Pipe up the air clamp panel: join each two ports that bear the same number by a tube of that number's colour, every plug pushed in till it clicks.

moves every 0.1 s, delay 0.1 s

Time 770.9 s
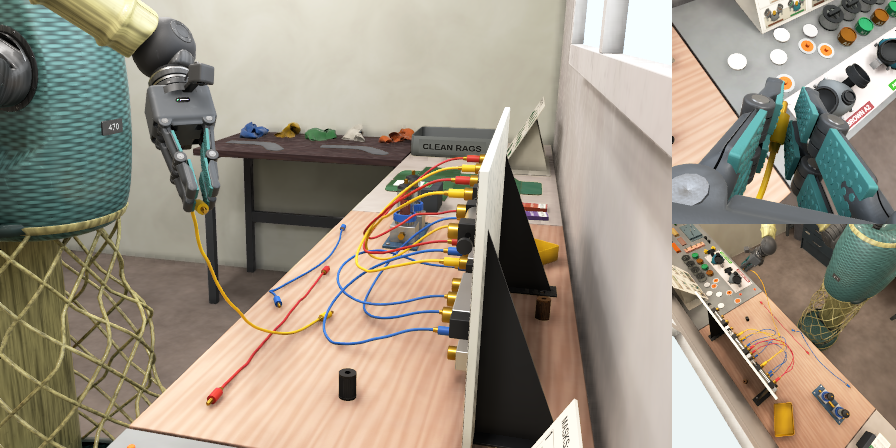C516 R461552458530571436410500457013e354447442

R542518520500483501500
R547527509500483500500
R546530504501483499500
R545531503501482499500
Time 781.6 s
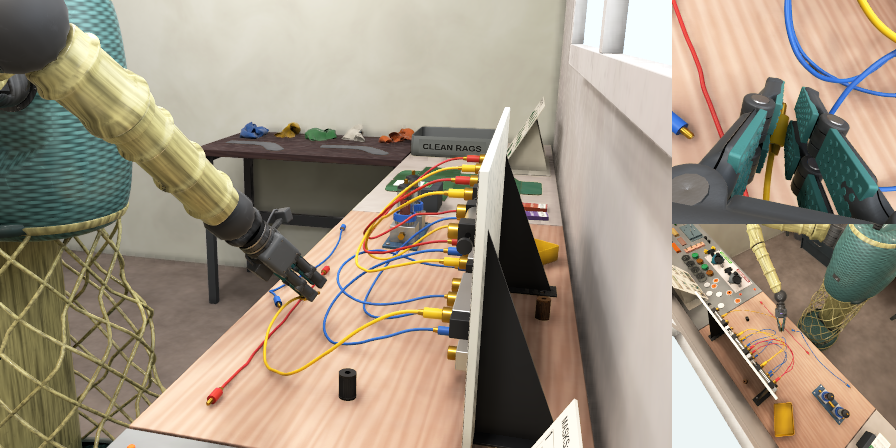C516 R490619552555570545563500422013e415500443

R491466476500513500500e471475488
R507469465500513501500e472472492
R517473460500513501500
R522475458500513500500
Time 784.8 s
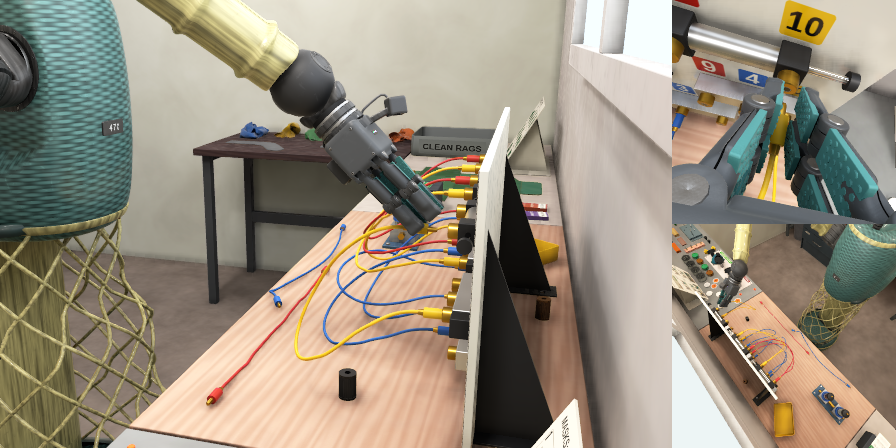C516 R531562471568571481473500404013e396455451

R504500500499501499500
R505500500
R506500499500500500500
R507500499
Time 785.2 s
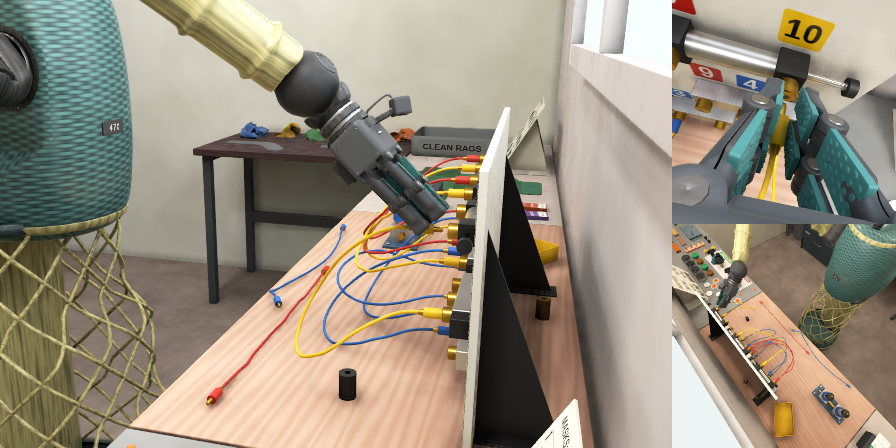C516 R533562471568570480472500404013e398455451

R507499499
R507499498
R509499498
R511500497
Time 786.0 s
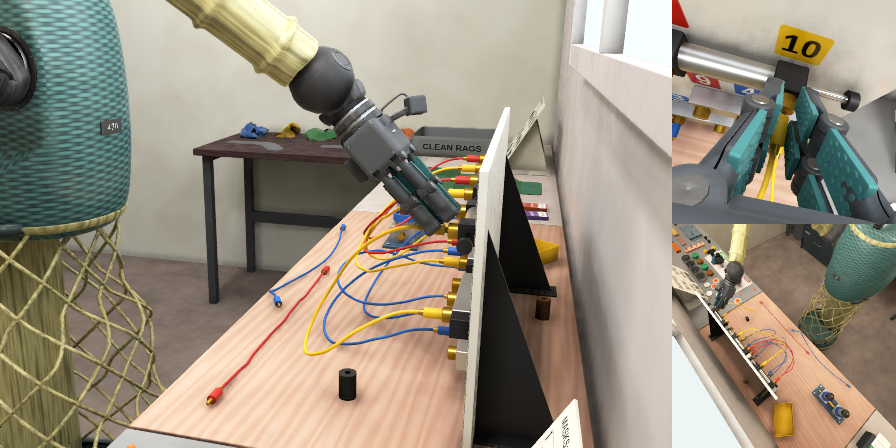C516 R537562470566573481472500404013e403453456

hold
R518500496
Re501515490
hold
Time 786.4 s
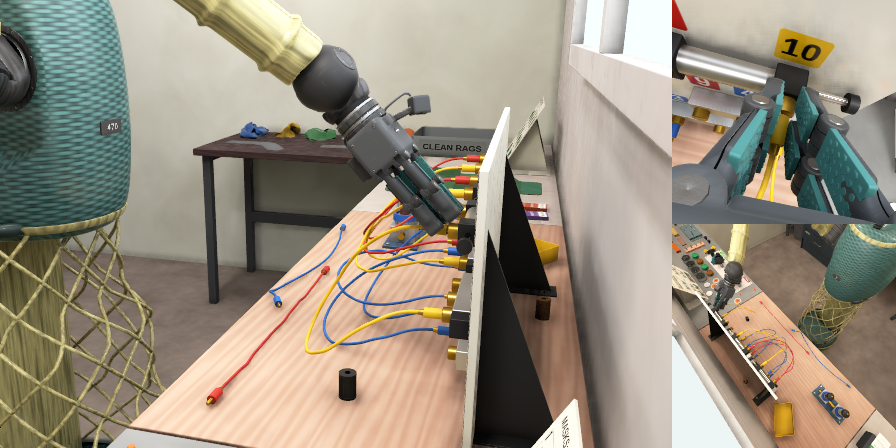C516 R537562470566573481472500404013e404452457

hold
R512500498
R506500499
R502499500
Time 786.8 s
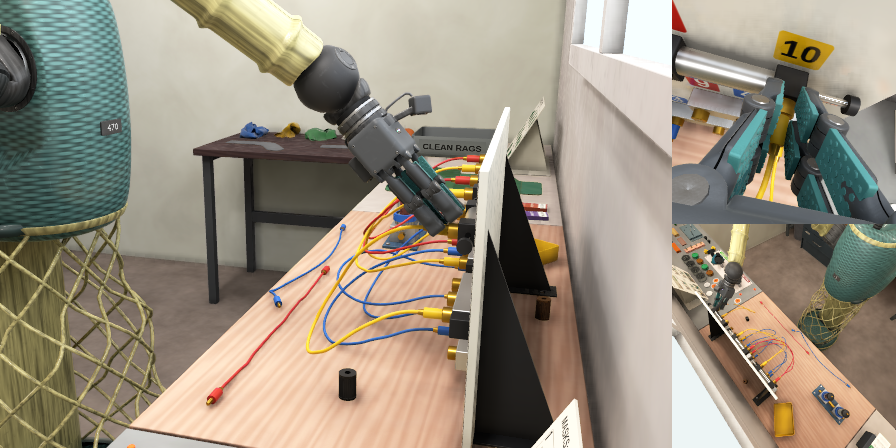C516 R538562470566573481472500404013e403453456

R498499501
R498499502
R498499502
hold
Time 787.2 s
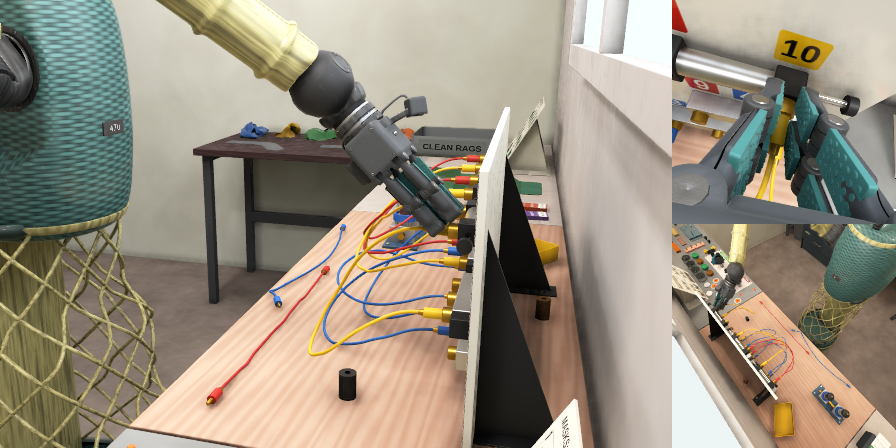C516 R537562470568570480472500404013e401455453

hold
R499499501500500500500
hold
hold
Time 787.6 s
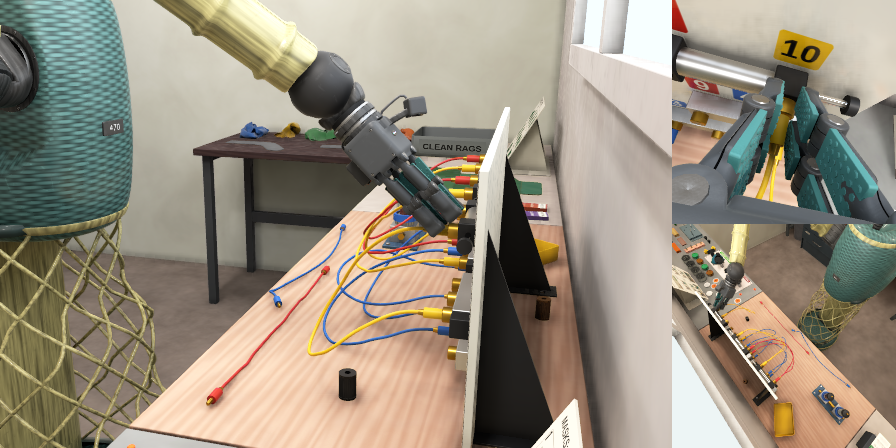C516 R537562470569570480472500404013e401456453

hold
R500499501
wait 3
R499499500500500500513
hold
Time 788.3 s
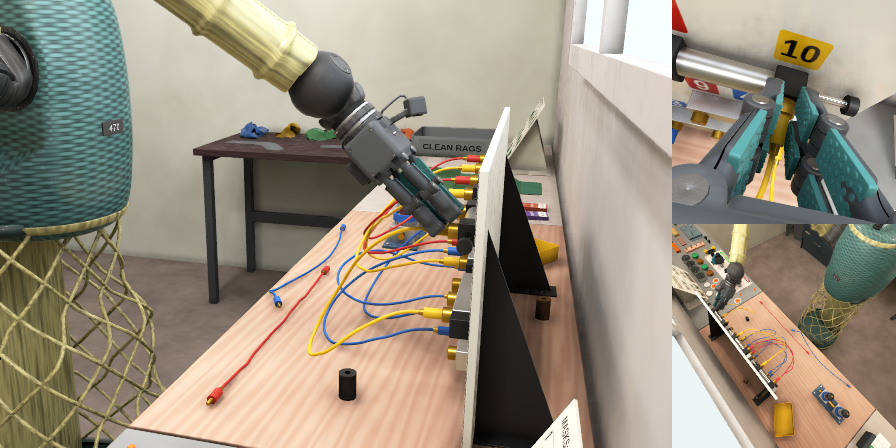C516 R537562470569570480472500404013e401456453

hold
R500500501
hold
R493493503
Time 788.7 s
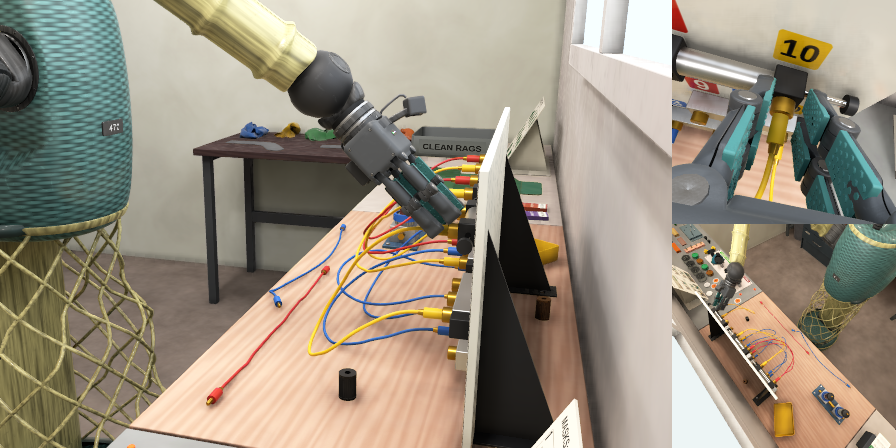C516 R537562470569570480472500404026e401455453

R482484506
R469477509500501500500
R459476512500503500500e464484493
R456484519500507500500e470489494
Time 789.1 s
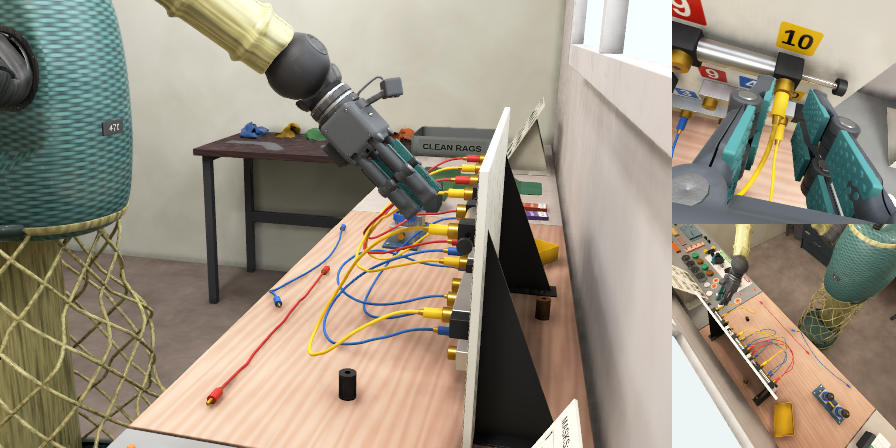C516 R527554472569570479471500404026e394451452

R458497527500510501500e484492498
R465509536500512501500
R472518542500513500500
R477523545500513500500
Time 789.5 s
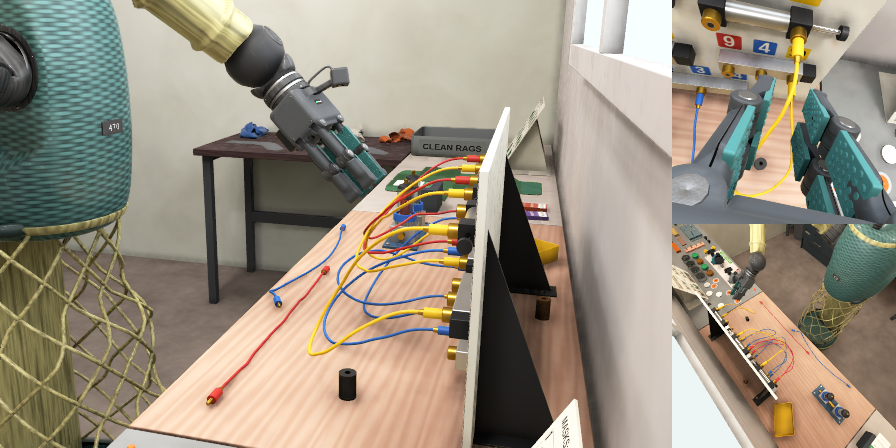C516 R510554485565570469457500410026e386447451

R480525546500512501500
R482526546500512501500e545504525
R483527546500513500500
R483527546501512500500
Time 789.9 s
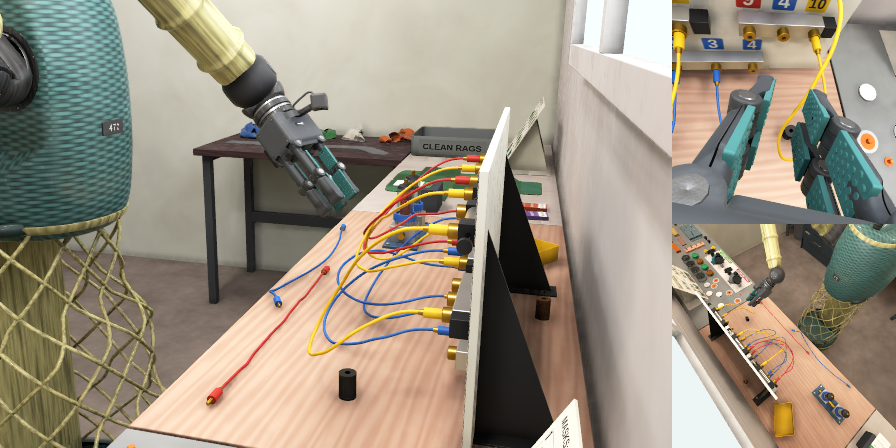C516 R501566505557570458440500420026e403447460

R483526546501512501500
R482525545500512501500
R482525545500512500500e547515539
R482526545500512500500e546520539
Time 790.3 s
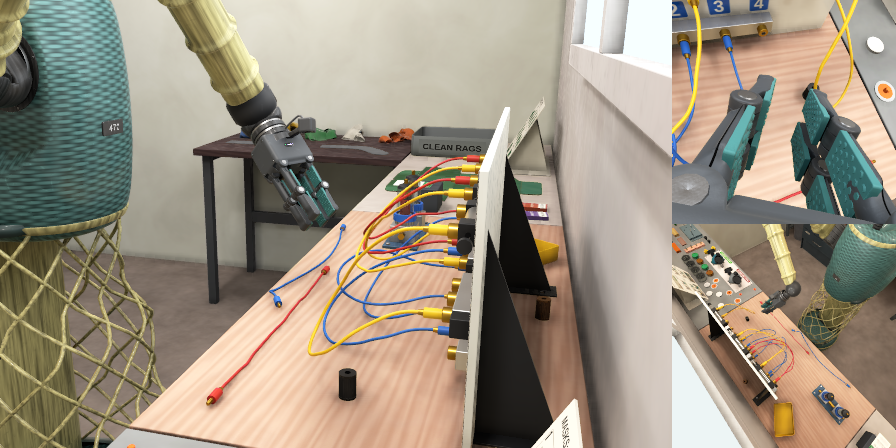C516 R494576523550570449428500430026e425451477

R483526545500512501500e544523541
R483526545500512501500
R482526545501512500500
R482526545501512500500
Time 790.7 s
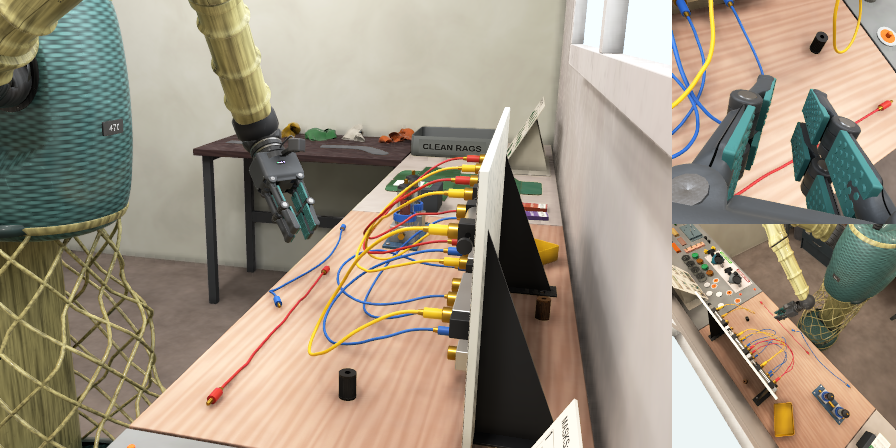C516 R486587543539570440416500445026e444461495

R482525545500512500500
R482526545500512500500
R483526545500512500500
R484527542501511500500
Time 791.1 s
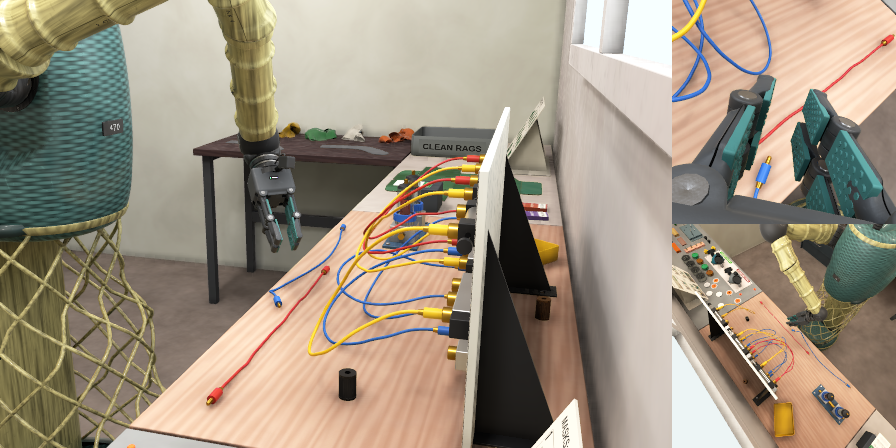C516 R477600565526570434407500464026e459474515

R484528538501510501500e518535533
R488525527500507501500e514532523
R494521512500503500500e508522513
R497514502
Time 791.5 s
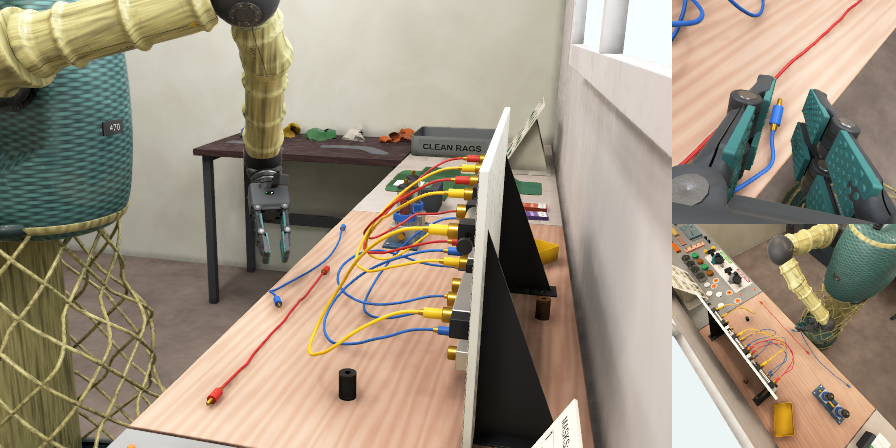C516 R472610579517570431403500476026e467489530

R499506499
R500501500
hold
R500500500500500500496
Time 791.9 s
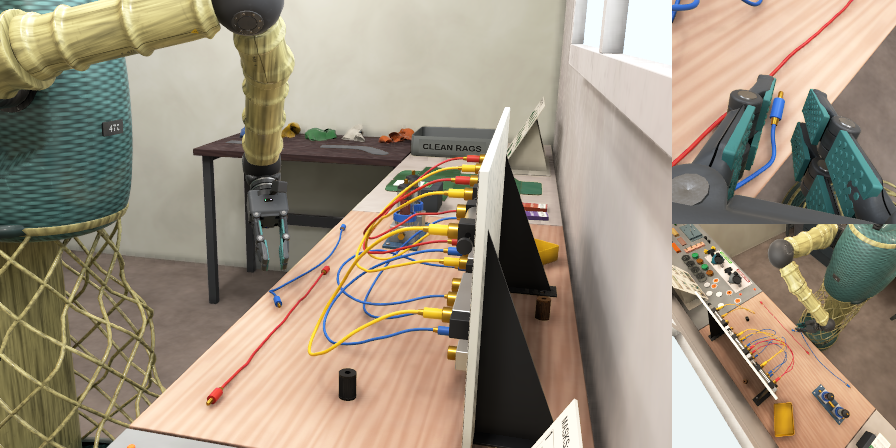C516 R471614580517570431403500476026e468491532

R502506491
R505516480
R506524477501500500500
R505527480501499500500
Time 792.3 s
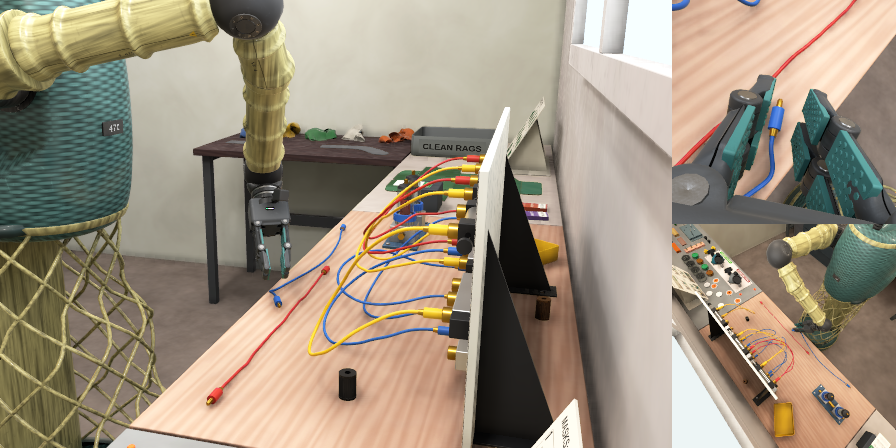C516 R473619574517570431403500476026e468493529

R503524488
R501519496
R500511500
hold
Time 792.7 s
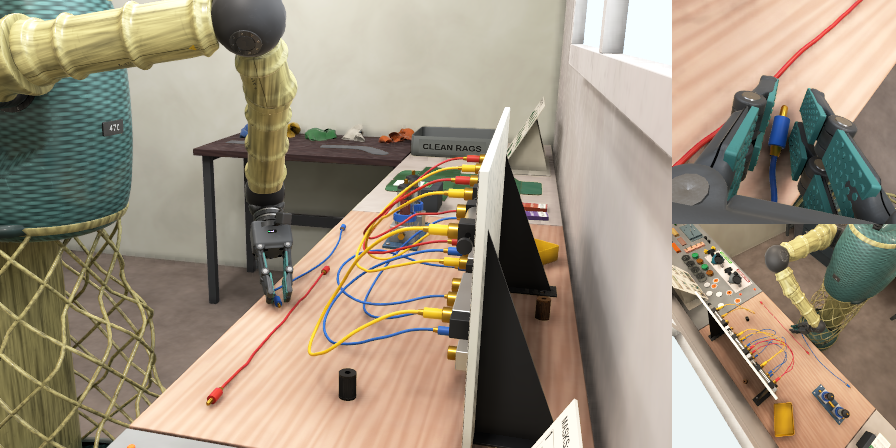C516 R474628570517571432403500476022e469499527

R500501500500500500478
hold
hold
R500501500
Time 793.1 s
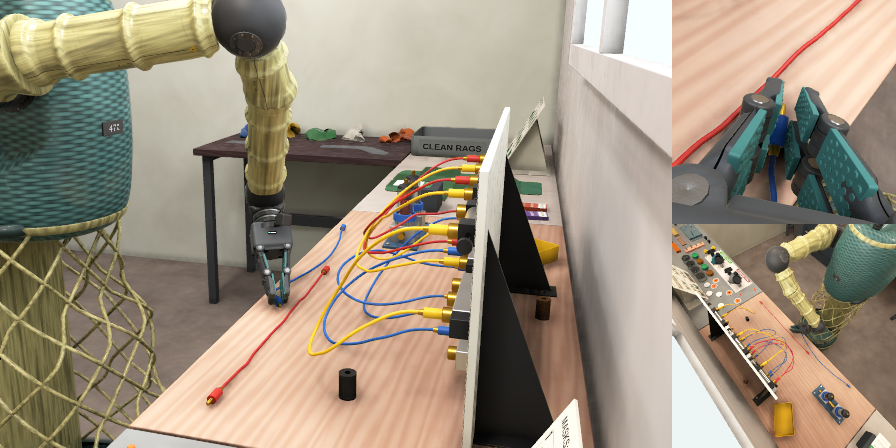C516 R474629570517571431403500476013e469500527

hold
hold
R500488498
R502474495
R506462487501496500500e489468479
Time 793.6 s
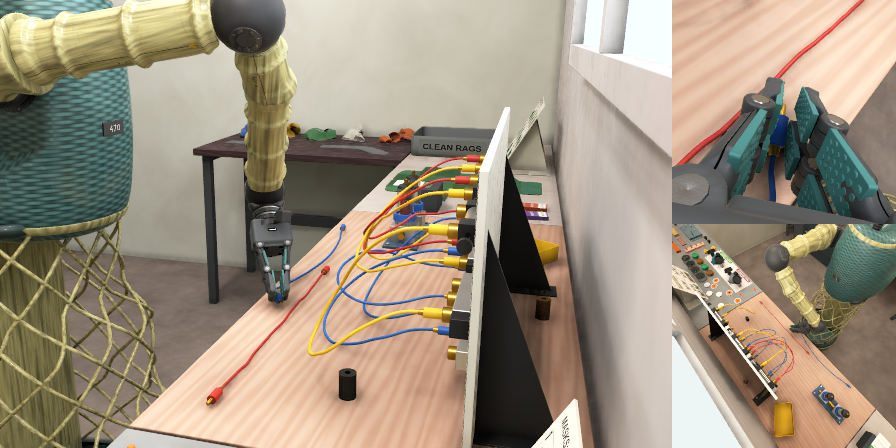C516 R474625569517571431403500475013e468498527

R510458478500492500500
R514459469500488500500
R517462464499486500500
R518463462499486500500
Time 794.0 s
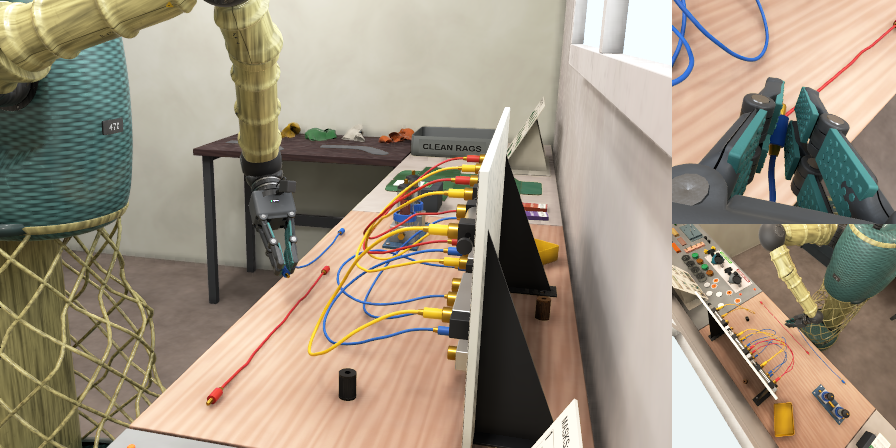C516 R479608558527571435408500462013e462481515

R518465462499485500500
R519468461499485499500
R520470459500485499500e462471458
R523476458500485500500e461478455
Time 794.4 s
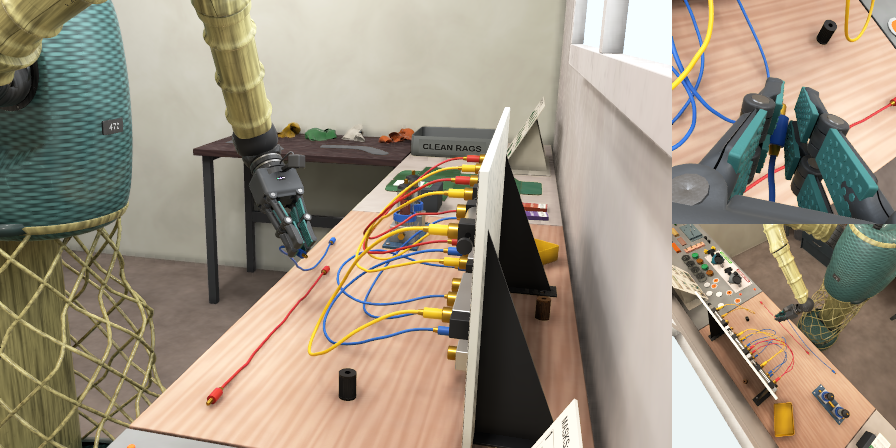C516 R486594543539571441417500444013e448463499

R527485456500485500500
R530497457499485499500
R532507459499485499500
R533518462500485500500e486515469
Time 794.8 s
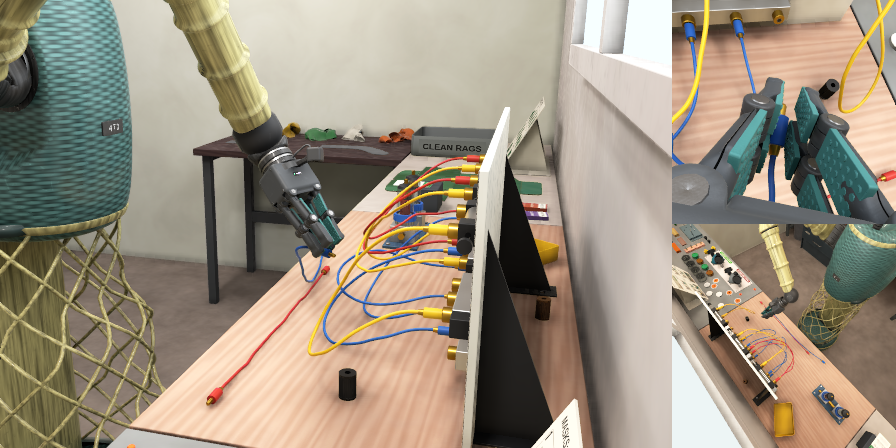C516 R500588522553570453434500425013e433457481

R533525465500485500500e491523470
R532529466500485499500
R532531468500485499500
R533531470500485499500
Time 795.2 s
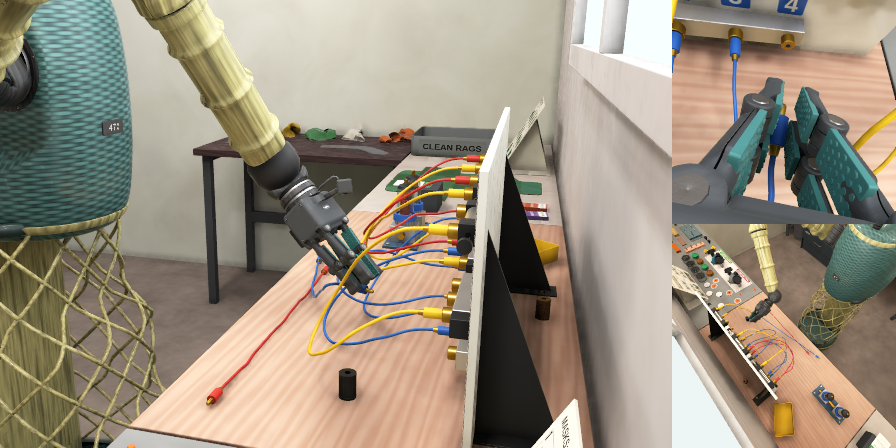C516 R513598508562570464450500413013e428465469

R533532472500486499500e499532480
R533532477501488500500e503532486
R532528484501491500500e509529495
R528517491e511520502
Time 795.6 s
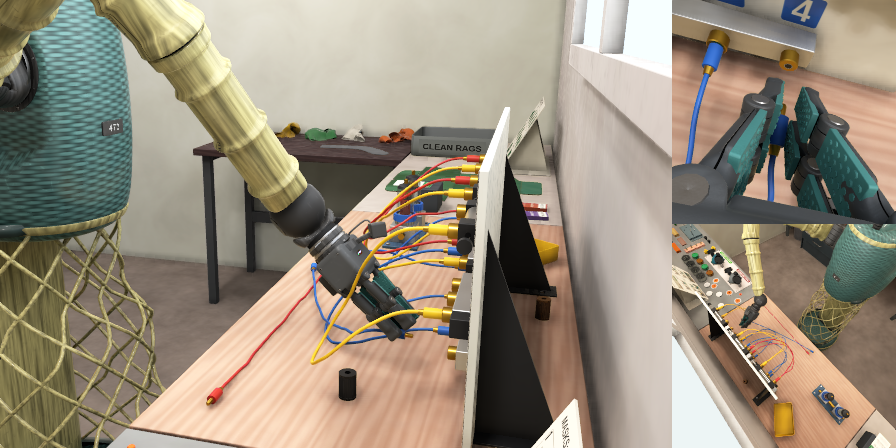C516 R527611495568570478470500405013e428477461

R521507496
R511502499
hold
hold
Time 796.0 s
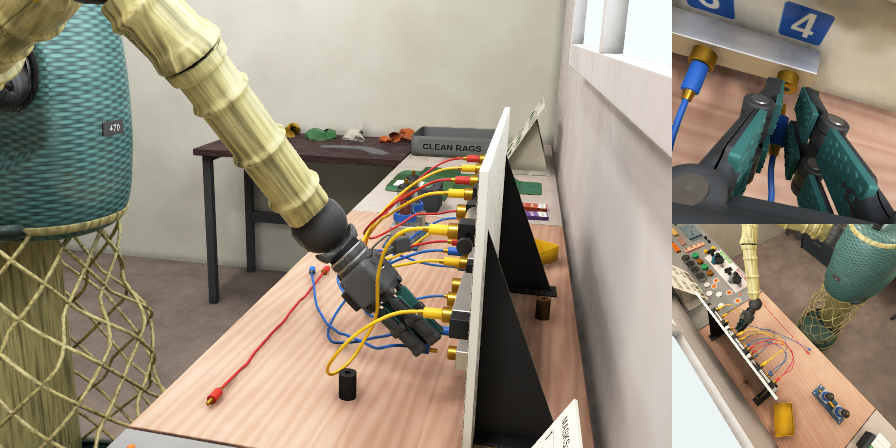C516 R536616492569570481473500404013e432483463

R500500501
hold
hold
hold
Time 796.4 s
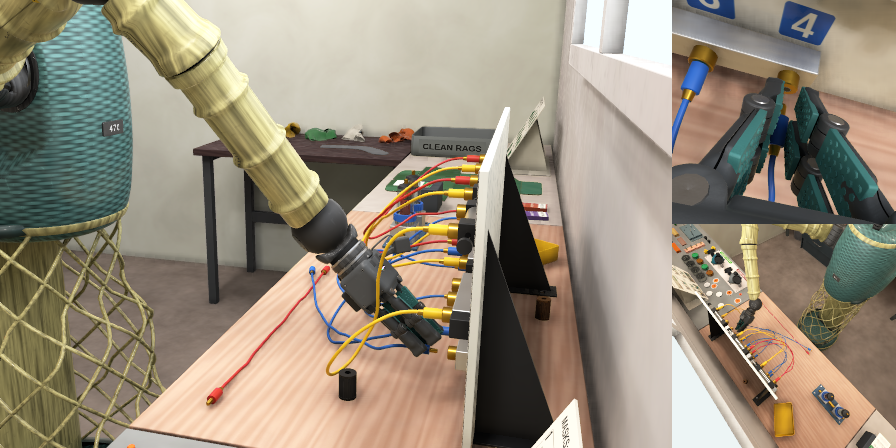C516 R536616492569570481473500404013e432483463

R500500501
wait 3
R502499500
R504499499500499499500
R504499499
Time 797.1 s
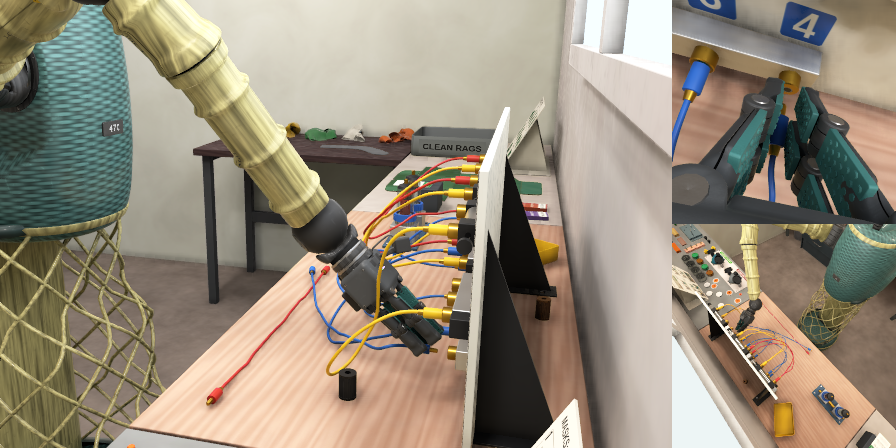C516 R536616492569570481473500404013e432483463

R504499499
R505499498
R506500498
R507500499
